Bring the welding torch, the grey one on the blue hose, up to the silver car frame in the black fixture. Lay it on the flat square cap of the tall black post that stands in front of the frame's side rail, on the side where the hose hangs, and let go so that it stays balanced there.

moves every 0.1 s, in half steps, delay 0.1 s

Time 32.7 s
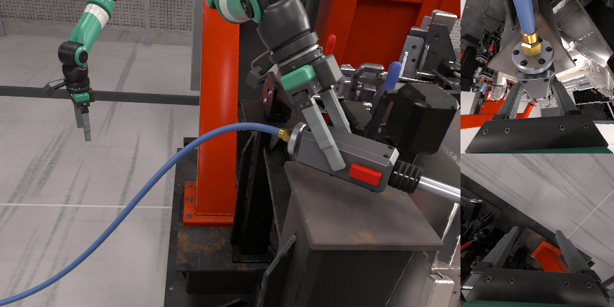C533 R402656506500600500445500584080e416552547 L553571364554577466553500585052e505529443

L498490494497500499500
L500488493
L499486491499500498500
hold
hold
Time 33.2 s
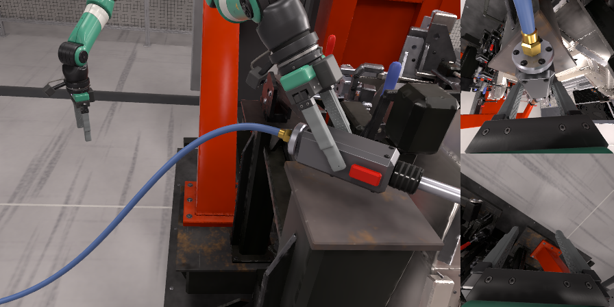C533 R402656506500600500445500584080e416552547 L552570363554577466553500585052e505528442

hold
hold
hold
hold
hold
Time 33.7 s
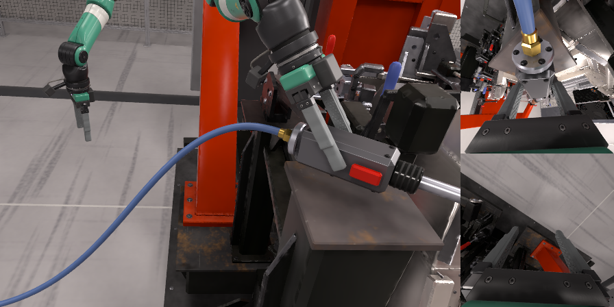C533 R402656506500600500445500584080e416552547 L552570363554577466553499585052e505527442

L494498494498500501500
L488506493
L486514493499500503500
L488518493
L494518494
L497516495
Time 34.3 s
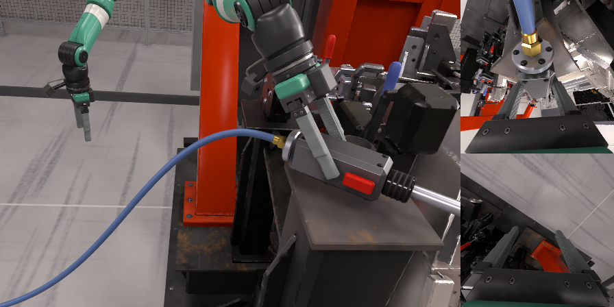C533 R402656506500600500445500584080e416552547 L551574363553578467553499585052e504527441

L499514496
L498512497
L499506496
hold
hold
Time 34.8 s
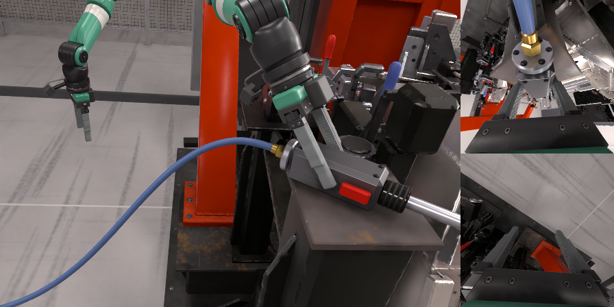C533 R402656506500600500445500584080e416552547 L550578362553578466553500584052e504527441

hold
L498492501497500499500
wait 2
L501492497
hold
L500492500
hold
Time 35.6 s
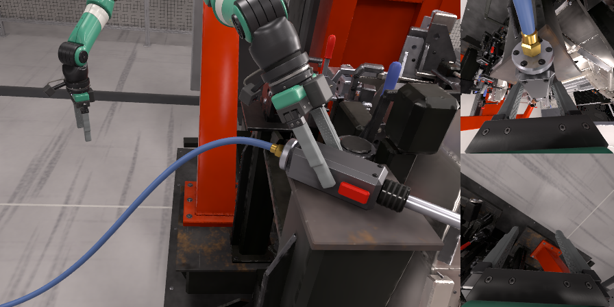C533 R402656506500600500445500584080e416552547 L550578362553578466554500584052e504528442

hold
hold
hold
L501498494500500500528
hold
hold
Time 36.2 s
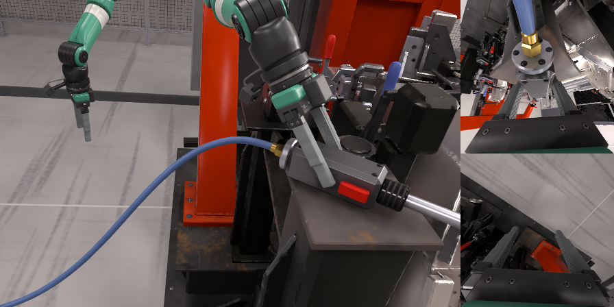C533 R402656506500600500445500584080e416552547 L550577363554577466554500584052e504528442

L498508504
hold
hold
L496498505
L488488508
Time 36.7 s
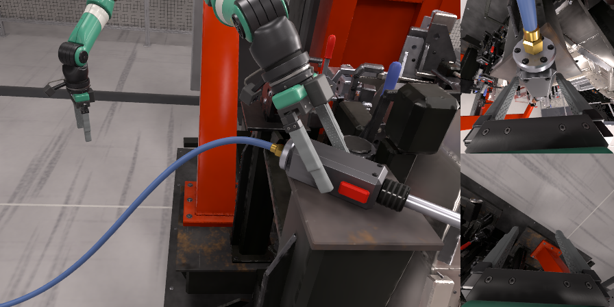C533 R402656505500600500445500584080e416552547 L550577362554577466554500584080e504527442

L475472514
L462450522
L451430532
L441414538501498497500
L435404542
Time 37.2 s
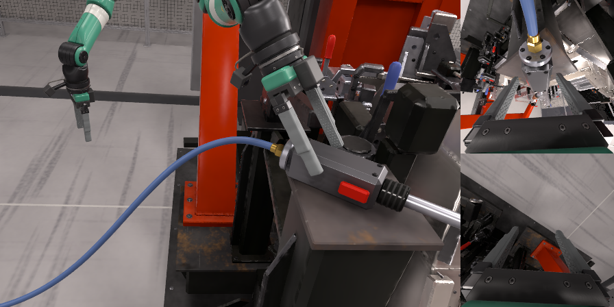C533 R402656505500600500445500584080e416552547 L545570365553577466554500584080e501532445

L433400544499498496500
L436404541498500494500
L446420535498500494500
L461442525
L479468516499498498500
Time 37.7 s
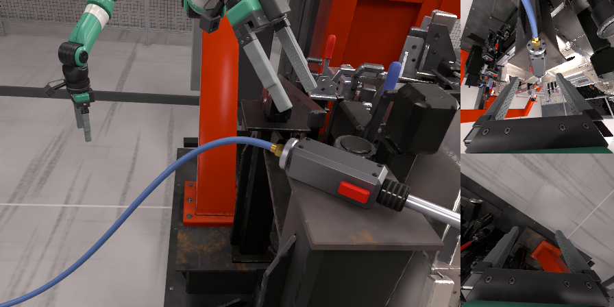C533 R402656505500600500445500584080e416552547 L532551373556575464554500584080e494535446

hold
hold
hold
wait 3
L499500503
L499502503
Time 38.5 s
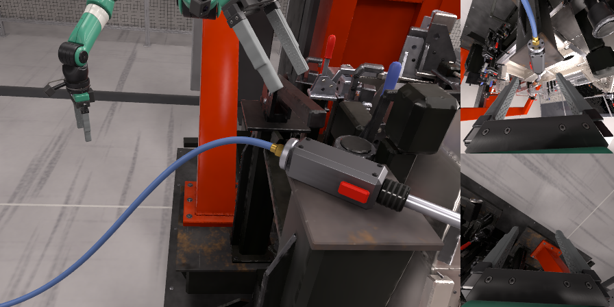C533 R402656505500600499445500584080e416552547 L529547375556575465553500585080e492535446

hold
hold
hold
hold
hold
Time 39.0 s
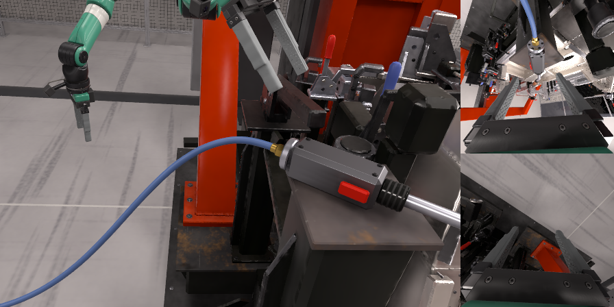C533 R402656505500600500445500584080e416552547 L529547376556575465553500585080e492535446

hold
hold
hold
hold
hold
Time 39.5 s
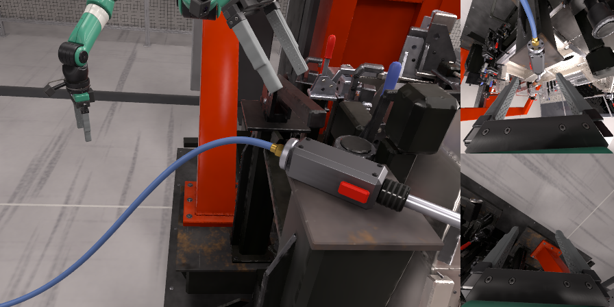C533 R402656505500600500445500584080e416552547 L529547376556575465553500585080e492535446

done
